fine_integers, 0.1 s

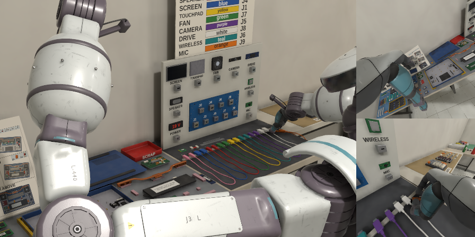R 925 -651 15, 46 14 -88, 41 -91 7, 7, tips 24 39 134, 26 77 135, 9 54 93. L 609 461 482, 0 0 -100, -100 0 0, 119, tips 21 14 152, 30 -130 154, 6 -130 154. Base. Camera -397 959 887, 72 -58 -38, -63 -78 1
92464,-65090,1494,-29373,-6497,-7602,664,2402,3868,13363,2624,7743,13528,855,5401,9267,60914,46105,48192,-22218,22210,6,11900,2148,1371,15188,2991,-12967,15357,581,-13018,15447,0,0,0

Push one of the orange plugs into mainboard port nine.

92504,-65067,348,-29510,-6361,-7531,641,2406,3848,13342,2621,7731,13562,853,5358,9240,60888,46069,48218,-22211,22209,-1,11900,2148,1371,15188,2991,-12967,15357,581,-13018,15447,7,-19,-2
